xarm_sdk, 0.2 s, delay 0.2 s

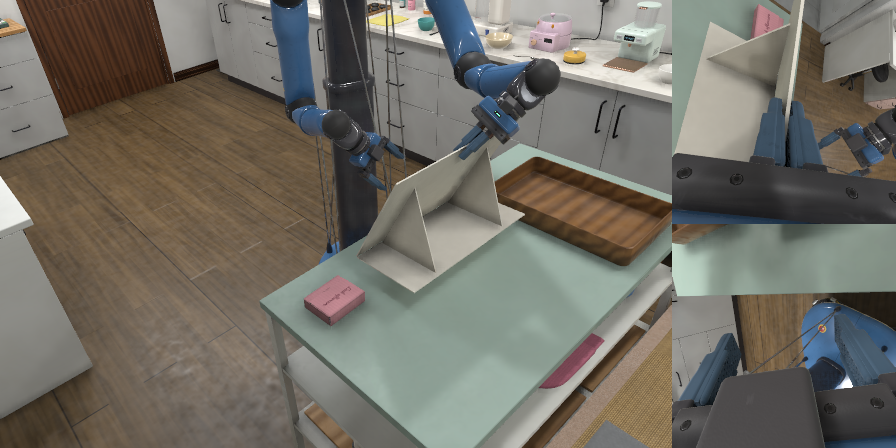R 380 -53 137, 2 64 -76, 43 -70 -58, 94. L 660 10 317, -7 -75 -65, -81 -34 48, 7. Base. Camera 1601 -537 897, -79 20 -58, 30 95 -8
right.set_servo_cartesian([380.0, -52.9, 136.9, -143.0, -16.8, 19.3])
right.set_gripper_position(850)
left.set_servo_cartesian([659.5, 9.8, 316.9, 143.8, -36.0, -44.1])
left.set_gripper_position(66)
base.move(0.0, 0.0, 0.0)

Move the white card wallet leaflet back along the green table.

right.set_servo_cartesian([379.8, -51.8, 137.0, -143.1, -16.8, 19.3])
left.set_servo_cartesian([664.9, 11.5, 263.1, 143.2, -36.0, -43.2])
left.set_gripper_position(4)
